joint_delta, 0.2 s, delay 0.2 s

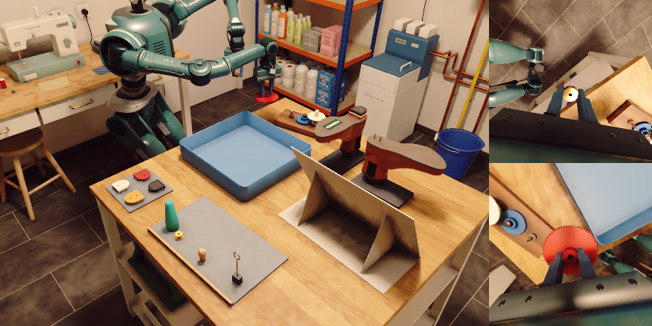R joints 80 -2 -66 48 -114 101 98, 575 -2 163, -1 0 -100, -79 -61 1, 27. L joints 118 42 -125 118 -78 67 -21, 397 178 153, 0 0 -100, 100 4 0, 25. Torso joints 397. Base. Camera 882 -1577 985, -20 78 -60, 97 25 0

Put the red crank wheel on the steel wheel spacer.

R500502500504500501502474 L501500500501500500502475 B535546494
